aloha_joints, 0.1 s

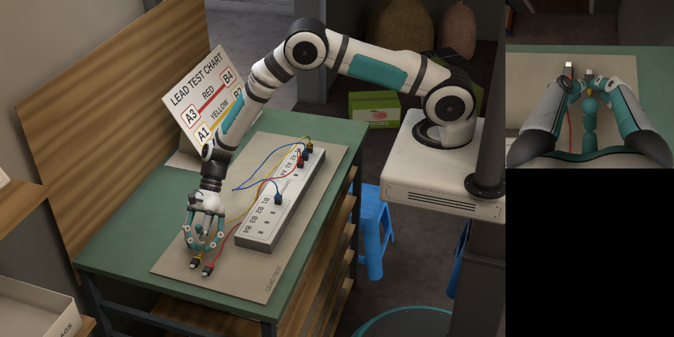R joints -14 62 86 69 45 11, 620 317 56, -1 68 -73, 60 -58 -55, 23, tips 0 -14 146, 13 -4 147, 14 19 147, 13 -17 93, -23 -7 147. Torso joints 810. Base. Camera -49 1282 1122, 36 -73 -58, -91 -40 -8
[-0.252, 1.074, 1.498, 1.196, 0.793, 0.190, 0.15, 0.000, -0.014, 0.146, 0.013, -0.004, 0.147, 0.014, 0.019, 0.147, 0.013, -0.017, 0.093, -0.023, -0.007, 0.147, 0.810, 0.000, 0.000, 0.000]

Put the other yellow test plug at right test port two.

[-0.256, 1.079, 1.495, 1.200, 0.790, 0.189, 0.15, 0.000, -0.014, 0.147, 0.014, -0.005, 0.146, 0.014, 0.019, 0.147, 0.012, -0.017, 0.094, -0.023, -0.007, 0.147, 0.810, 0.000, 0.000, 0.000]
